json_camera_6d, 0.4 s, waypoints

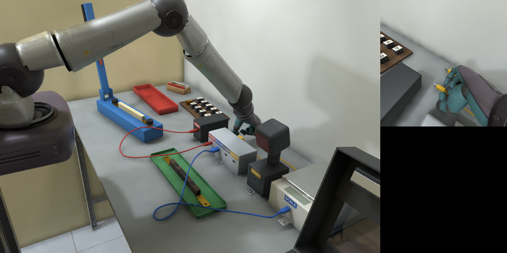R 184 32 1152, -24 74 62, 81 -20 55, 6, tips 18 28 106, 17 66 108, 6 33 87, -10 40 66, -21 39 59. Base. Camera 583, 0 -89 -46
{"arm": {"position": [0.184, 0.032, 1.152], "rotation": [-0.534, -0.638, 0.555, 0.810, -0.198, 0.552], "gripper": 0.006, "thumb": [0.018, 0.028, 0.106], "index": [0.017, 0.066, 0.108], "middle": [0.006, 0.033, 0.087], "ring": [-0.010, 0.040, 0.066], "little": [-0.021, 0.039, 0.059]}, "base": [0.000, 0.000, 0.000]}

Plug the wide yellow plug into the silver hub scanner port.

{"arm": {"position": [0.178, 0.045, 1.164], "rotation": [-0.521, -0.640, 0.564, 0.812, -0.169, 0.559], "gripper": 0.006, "thumb": [0.018, 0.028, 0.106], "index": [0.017, 0.066, 0.108], "middle": [0.006, 0.033, 0.087], "ring": [-0.010, 0.040, 0.065], "little": [-0.022, 0.039, 0.059]}, "base": [0.000, 0.000, 0.000]}
